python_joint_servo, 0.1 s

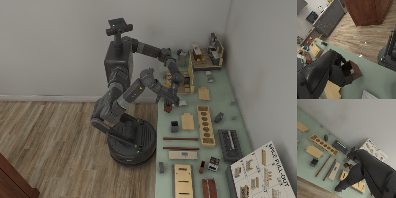R joints -44 88 91 108 92 -98 16, 336 -479 1221, 0 0 -100, 100 0 0, 96, tips 15 -12 123, 21 106 124, 4 106 125, -13 107 122, -28 104 102. L joints 73 0 -85 75 100 -65 -53, 360 -167 895, 0 0 -100, 52 85 0, 28, tips 15 -16 124, 15 -76 125, 6 -44 67, -10 -40 59, -21 -39 54. Torso joints 321. Base. Camera 305 -1383 2124, -6 72 -69, 100 5 -3
right.servo_j([-0.774, 1.534, 1.587, 1.876, 1.610, -1.708, 0.272])
right.gripper.move(0.096)
right.move_thumb(0.015, -0.012, 0.123)
right.move_index(0.021, 0.106, 0.124)
right.move_middle(0.004, 0.106, 0.125)
right.move_ring(-0.013, 0.107, 0.122)
right.move_little(-0.028, 0.104, 0.102)
left.servo_j([1.274, 0.003, -1.491, 1.318, 1.743, -1.139, -0.928])
left.gripper.move(0.028)
left.move_thumb(0.015, -0.016, 0.124)
left.move_index(0.015, -0.076, 0.125)
left.move_middle(0.006, -0.044, 0.067)
left.move_ring(-0.010, -0.040, 0.059)
left.move_little(-0.021, -0.039, 0.054)
torso.move(0.321)
base.move(0.000, 0.000, 0.000)

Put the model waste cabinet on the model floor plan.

right.servo_j([-0.775, 1.533, 1.586, 1.879, 1.610, -1.707, 0.273])
left.servo_j([1.328, 0.114, -1.439, 1.416, 1.842, -1.277, -1.046])
left.gripper.move(0.013)
left.move_thumb(0.016, -0.034, 0.121)
left.move_index(0.016, -0.059, 0.122)
left.move_middle(0.006, -0.044, 0.064)
left.move_ring(-0.010, -0.041, 0.057)
left.move_little(-0.021, -0.040, 0.052)
